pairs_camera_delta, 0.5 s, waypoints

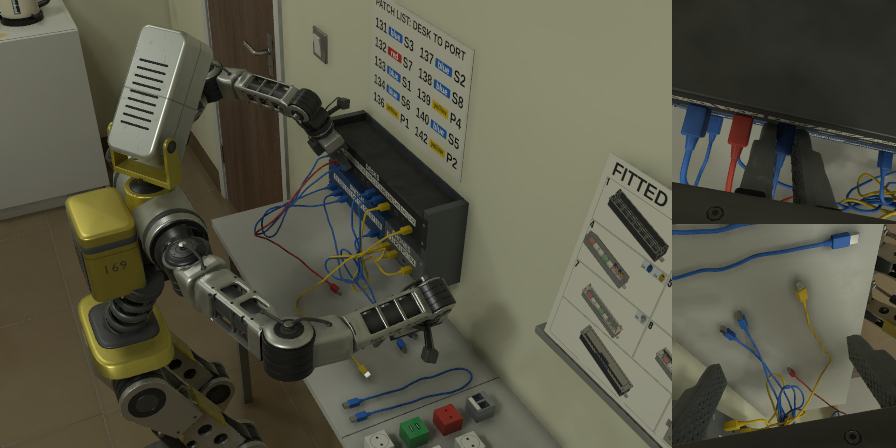R 130 221 1533, -22 42 88, -90 25 -35, 100. L 21 -152 1892, 44 59 68, 43 52 -74, 14. Base. Camera 1245, 0 -82 -57

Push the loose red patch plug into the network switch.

L: position x=+0 y=-2 z=-1 grip=+15 | base forward=+0 left=+0 turn_left=+0.0
